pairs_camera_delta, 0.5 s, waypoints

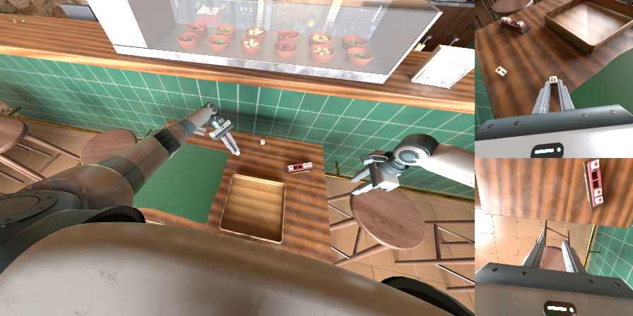R 484 115 650, 0 53 85, 26 -82 51, 44. L -12 -44 906, 53 77 35, -67 63 -40, 19. Base. Camera 1544, 0 -53 -85

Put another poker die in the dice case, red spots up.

R: position x=+0 y=+0 z=+0 | L: position x=+26 y=-22 z=-51 rotation rx=+7.4 ry=+7.0 rz=+3.0 grip=-8 | base forward=+0 left=+0 turn_left=+0.0
